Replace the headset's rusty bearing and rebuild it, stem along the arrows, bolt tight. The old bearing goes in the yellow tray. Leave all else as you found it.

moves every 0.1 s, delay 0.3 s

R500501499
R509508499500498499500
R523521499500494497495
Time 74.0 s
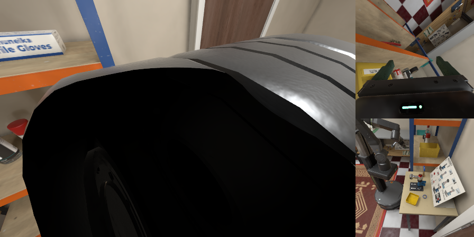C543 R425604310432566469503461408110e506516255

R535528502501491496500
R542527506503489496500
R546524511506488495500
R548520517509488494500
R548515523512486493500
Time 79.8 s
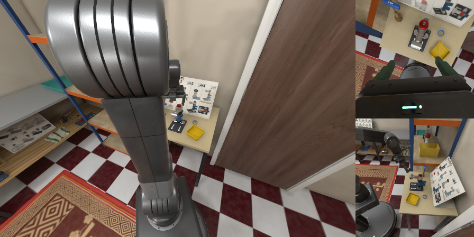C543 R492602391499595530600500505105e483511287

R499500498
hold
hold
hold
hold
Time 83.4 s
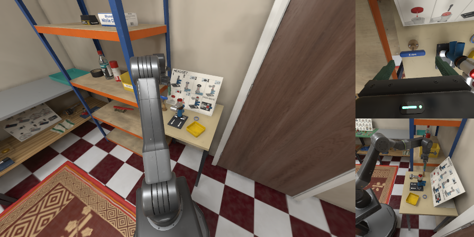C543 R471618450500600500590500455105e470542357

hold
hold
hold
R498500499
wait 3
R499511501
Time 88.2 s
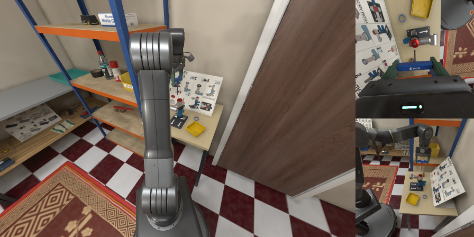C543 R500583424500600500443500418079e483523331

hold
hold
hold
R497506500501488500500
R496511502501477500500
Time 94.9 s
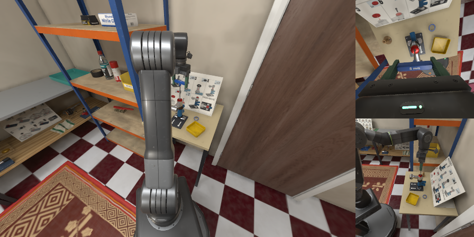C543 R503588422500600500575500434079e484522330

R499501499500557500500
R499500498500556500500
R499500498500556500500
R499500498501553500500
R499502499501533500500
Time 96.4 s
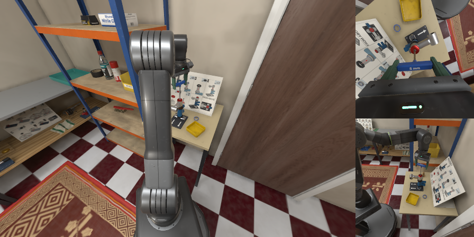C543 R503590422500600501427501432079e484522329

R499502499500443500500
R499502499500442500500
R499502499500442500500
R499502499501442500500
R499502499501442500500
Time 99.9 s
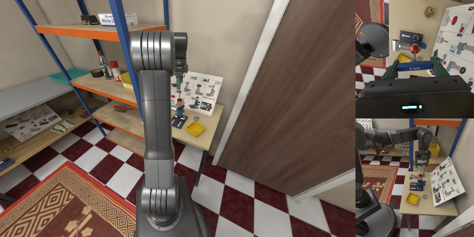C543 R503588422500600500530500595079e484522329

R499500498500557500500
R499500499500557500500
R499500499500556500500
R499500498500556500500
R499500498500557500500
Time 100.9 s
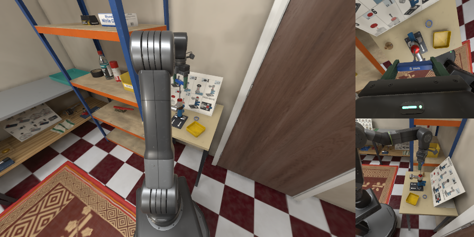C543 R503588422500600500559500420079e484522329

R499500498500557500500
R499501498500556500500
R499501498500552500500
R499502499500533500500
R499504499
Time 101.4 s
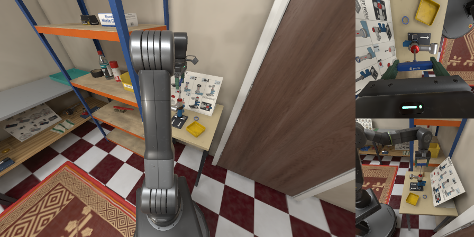C543 R503588422500600500455500411079e484522329

R499505498
R499505498
R499503498500500500500
hold
hold
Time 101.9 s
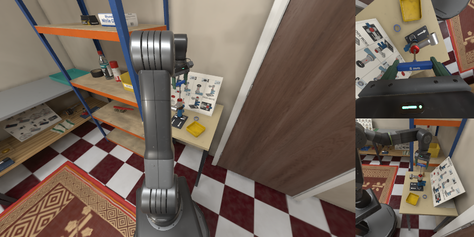C543 R503590422500600500424500435079e484522329

R499502498500476500500
R499502498500451500500
R499502499500443500500
R499502499500443500500
R499502499500443500500
R499502499500442500500
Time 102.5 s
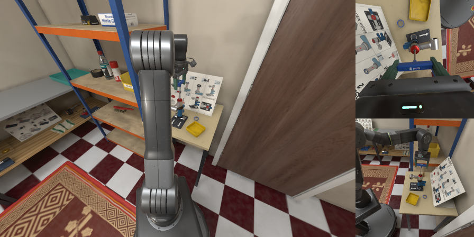C543 R503590422500600501452501412079e484522329

R499502499500442500500
R499502499500442500500
R499502499501442500500
R499502499501443500500
R498502499500443500500
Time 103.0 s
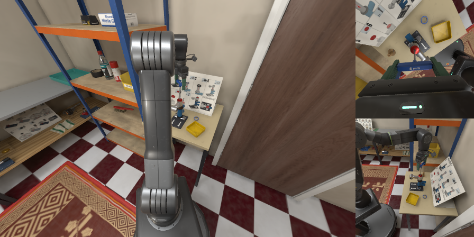C543 R503590422500600500556500417079e484522330

R498502499500442500500
R498502499500442501500
R498502499500442501500
R498502499500442501500
R498502499501442501500
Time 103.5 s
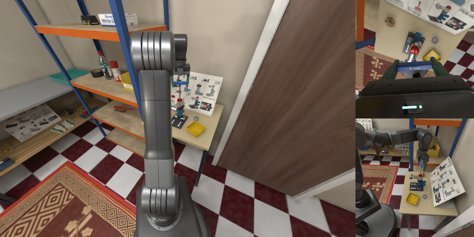C543 R503590422500600499599500512079e484522330

R498502499500442501500
R498502499500443501500
R498502498500443501500
R498502498500442501500
R498502498500442501500
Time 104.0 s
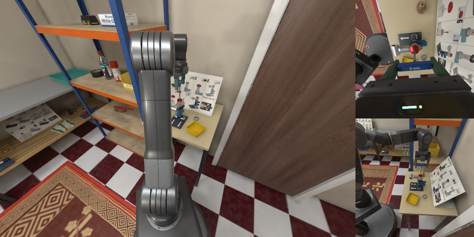C543 R503590422501600499535501594079e484522330

R498502498500442501500
R498502498500442501500
R498502498500446500500
R498501498499467500500
R498500498499488501500
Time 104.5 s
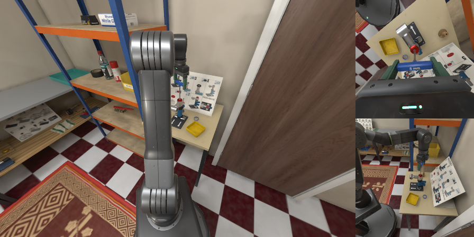C543 R503590422501600500432501574079e484522329

R499497498
R499495498500504501500
R498495498500525500500
R499498498500546500500
R499500498500554500500
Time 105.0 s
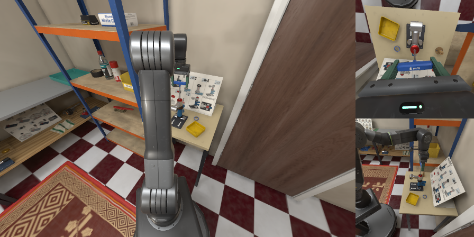C543 R503589422501600500405501530079e484522329

R499501499500556500500
R499501499500557500500
R499500499500557500500
R499500498500557500500
R499500498500557500500
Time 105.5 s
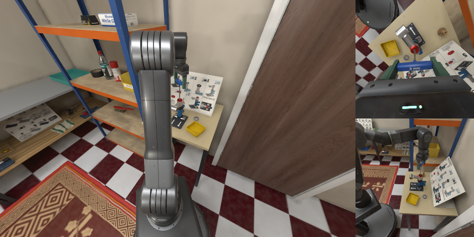C543 R503588422500600500456500590079e484522329

R500500498500557500500
R500500499500556500500
R499500499500556500500
R499500498500557500500
R499500498500557500500
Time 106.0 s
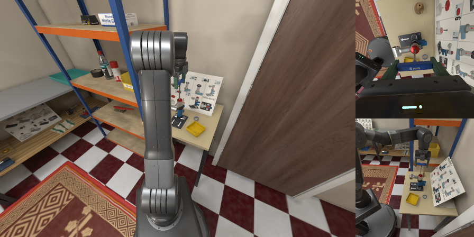C543 R503588422500600500560500580079e484522329

R499501498500557500500
R499501498500557500500
R499500498500557500500
R499500498500557500500
R499500499500557500500
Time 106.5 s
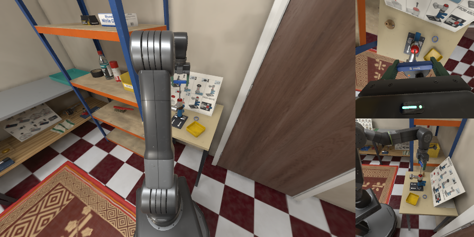C543 R503588422500600500599500483079e484522329

R499500499500556500500
R499500498500556500500
R499500498501557500500
R499500498501557500500
R499500498500557500500
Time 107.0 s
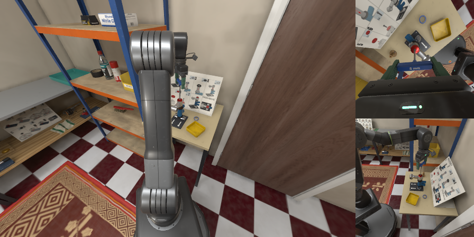C543 R503588422500600500530500405079e484522329

R499501499500553500500
R499503499500532500500
R499504498500511500500
R499505498
R499505498
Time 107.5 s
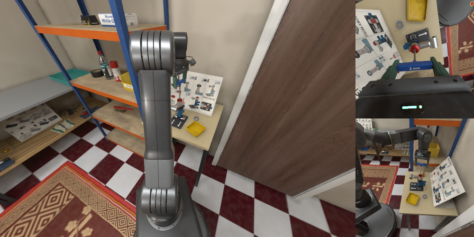C543 R503588422500600500430500428079e484522329

hold
hold
R499502498500475500500
R499502498500451500500
R499502499500444500500
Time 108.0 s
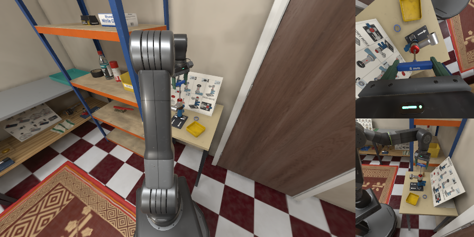C543 R503590422500600501424501436079e484522329

R499502499499443500500
R499502499500442500500
R499502498500442500500
R499502499500442500500
R499502499500442500500
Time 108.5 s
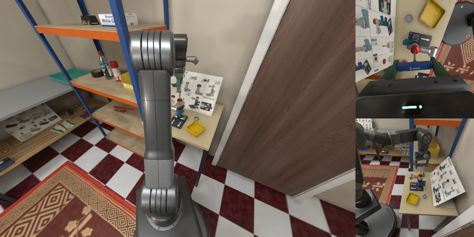C543 R503589422500600500493500400079e484522329

R499502499500442500500
R499502499501442500500
R499502499500442500500
R499502499500443500500
R498502499500443500500
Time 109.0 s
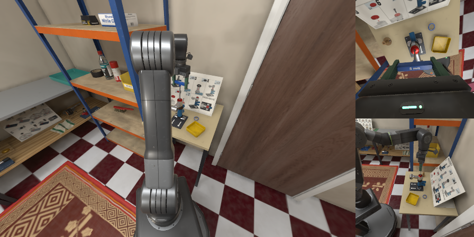C543 R503589422500600500586500449079e484522330

R498502499500442501500
R498502499500442501500
R498502499500442501500
R498502498501442501500
R498502498500442501500
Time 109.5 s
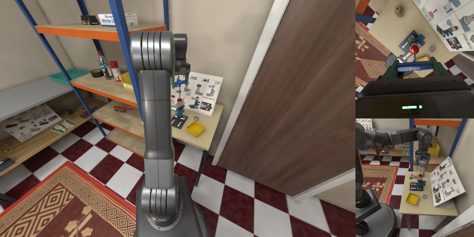C543 R503589422500600499585500553079e484522330

R498502498500442501500
R498502498500442501500
R498502498500442501500
R498502498499442500500
R498502498499443500500
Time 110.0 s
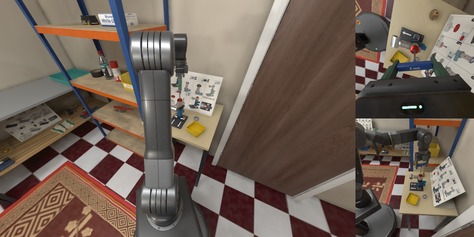C543 R503589422501600500491500600079e484522330

R498502498499447501500
R499501498500466501500
R499500498
R498497498
R498495498499503500500
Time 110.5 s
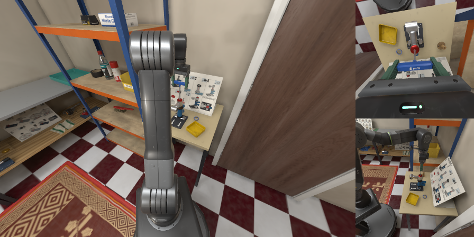C543 R503589422501600500408501540079e484522329

R498495498500524500500
R499499498500546500500
R500500499500555500500
R500500499500556500500
R499500498500557500500
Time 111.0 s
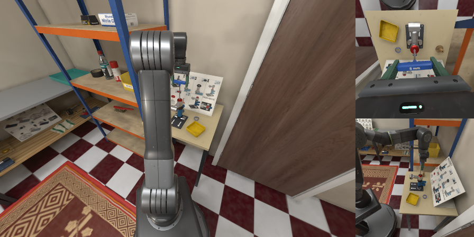C543 R503588422501600500411501545079e484522329

R499500498500557500500
R499500499500557500500
R499501499500557500500
R499501499500556500500
R499500498500556500500
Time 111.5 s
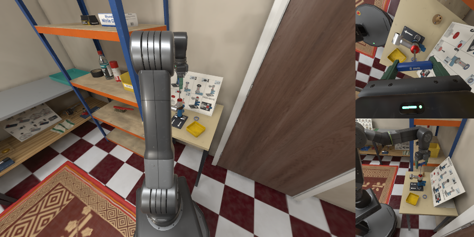C543 R503588422500600499498501600079e484522330

R499500498500557500500
R499500498500557500500
R500500499500557500500
R500500499500557500500
R499500498500557500500
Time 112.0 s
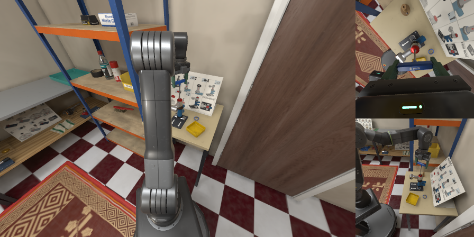C543 R503588422499600500588501547079e484522329

R499500498500557500500
R499500498500556500500
R499501498500556500500
R499500498500557500500
R499500498500557500500
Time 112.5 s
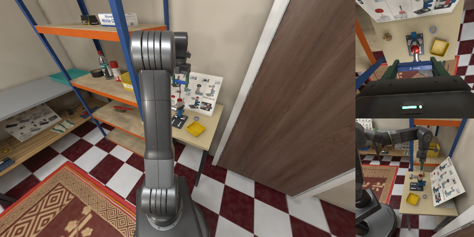C543 R503588422499600500582501443079e484522329

R499500498500557500500
R499500499500557500500
R499500499500557499500
R499501498500553499500
R499502498501532500500
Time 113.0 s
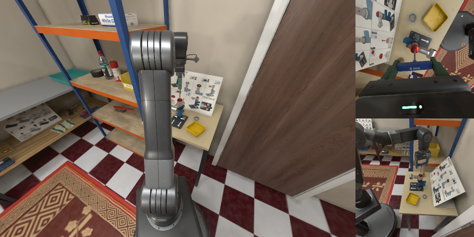C543 R503588422500600500487500401079e484522329

R499504498501511500500
R499505498
R499505499
hold
hold
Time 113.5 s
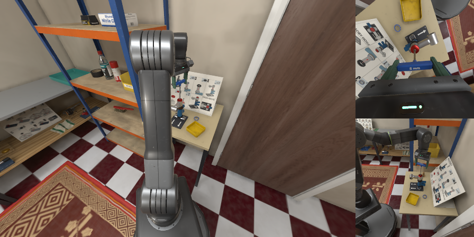C543 R503589422500600501424501435079e484522329

R499502498499475500500
R499502498499451500500
R499502498500444500500
R499502498500443500500
R499502499500442500500
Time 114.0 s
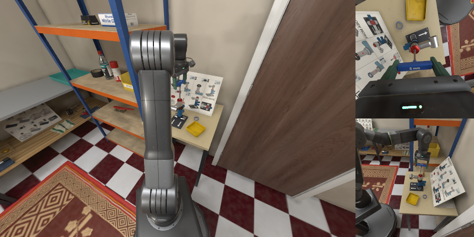C543 R503589422500600500443501418079e484522329

R499502499500442500500
R499502499500442500500
R499502499500442500500
R499502499500442500500
R499502499500442500500
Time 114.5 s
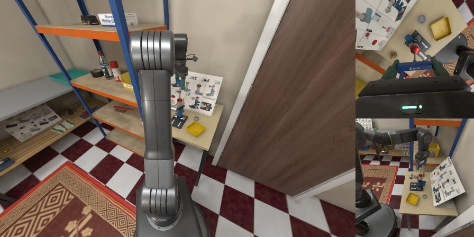C543 R503589422500600500546500411079e484522329

R499502499500443500500
R499502499500443500500
R498502499500442501500
R498502499500442501500
R498502499501442501500
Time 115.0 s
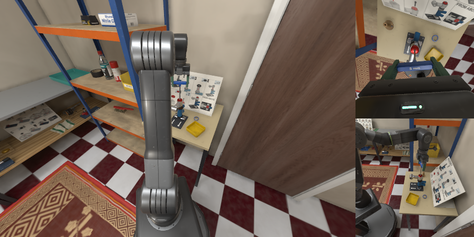C543 R503589422500600499600500501079e484522330

R498502498501442501500
R498502498500442501500
R498502499500442500500
R498502498500442500500
R498502498500442501500
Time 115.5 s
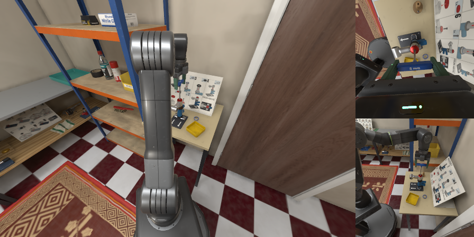C543 R503589422500600500544500590079e484522330

R498502498500443501500
R498502498499443501500
R498502498499442501500
R499502498500446500500
R499502498500466500500
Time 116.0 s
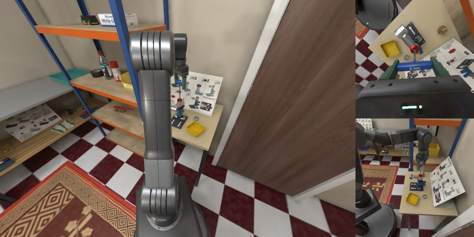C543 R503589422501600500441500581079e484522329

hold
hold
hold
R499494498
R498486499500502500500
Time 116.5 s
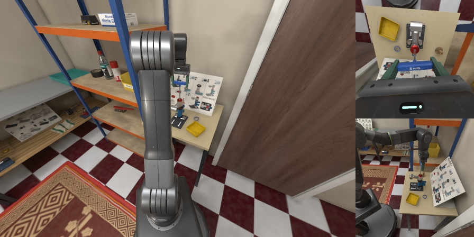C543 R503589422501600500405501530079e484522329

R493486503500516500500
R487494509500532500500
R484505512500542500500
R484512513500545500500
R484514513500546500500
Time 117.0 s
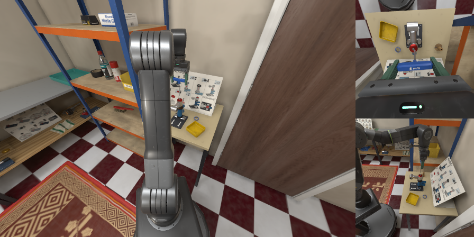C543 R501584424501600500412501547079e484522330

R483515513500547500500
R483515513501547500500
R483516513501546500500
R483515513500546500500
R483515513500547500500
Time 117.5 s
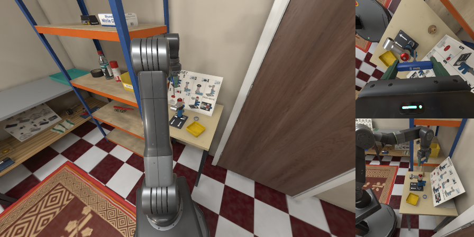C543 R492591432500600499480501598079e481527338

R483515513501547500500
R483514513501546500500
R484515512500546501500
R484515513500547501500
R483515513500547500500
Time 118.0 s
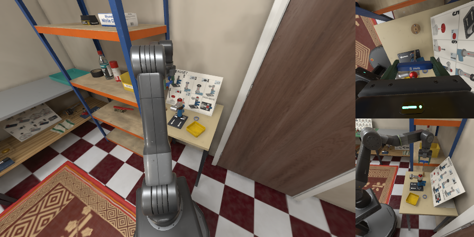C543 R483599440500600500564500577079e477532345

R483515513500546500500
R484515513501546500500
R484517512501544500500
R488518508500533500500
R493517504500519500500
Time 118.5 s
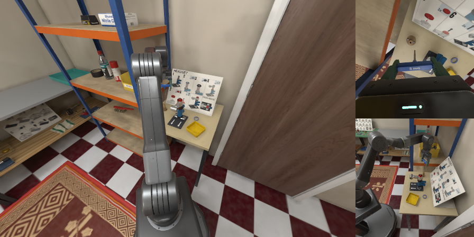C543 R475608448499600500600501498079e473539353

R497511500500508500500
hold
hold
R499509498501500500500
R499518498
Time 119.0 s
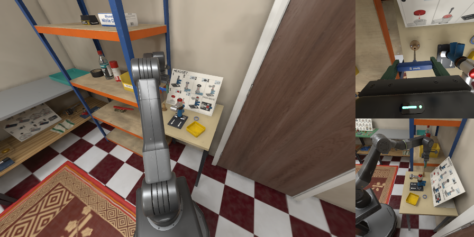C543 R470615452500600500590500456079e470544358

R499516498501500500500
R500508498
R500504497
R499504498
R499505499
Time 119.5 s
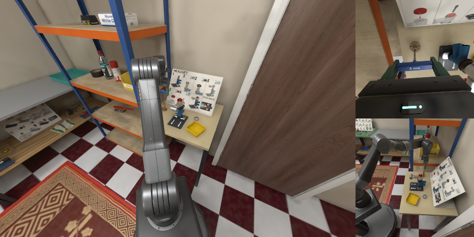C543 R470621452500600501590501456079e470544358

R499507498
hold
hold
hold
hold
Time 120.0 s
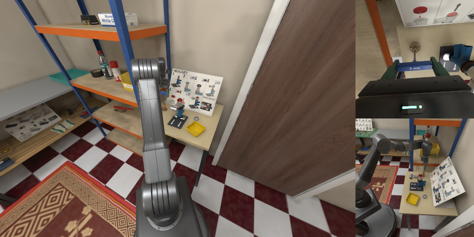C543 R470624452500600501590501456079e470544358

R499514499
R499526499
R499525499
R499516498
R499508498
R499504498500501500526
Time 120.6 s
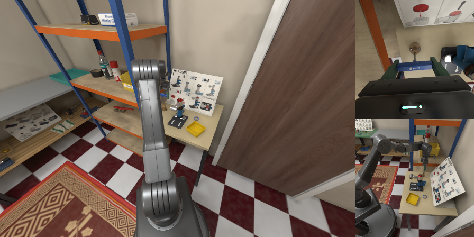C543 R470629452500600501590501456079e469546360

hold
R499501498500500500500
hold
hold
hold
